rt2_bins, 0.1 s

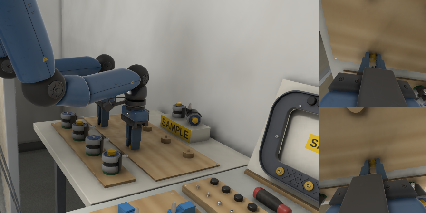R 486 -66 14, 0 0 -100, 1 -100 0, 21. L 478 171 14, 0 0 -100, 0 -100 0, 21. Base. Camera 19 -932 417, 52 81 -27, 85 -52 7

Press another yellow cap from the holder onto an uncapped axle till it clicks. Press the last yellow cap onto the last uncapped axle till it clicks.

0 128 128 130 128 128 128 255 128 128 130 128 128 128 255 128 128 128
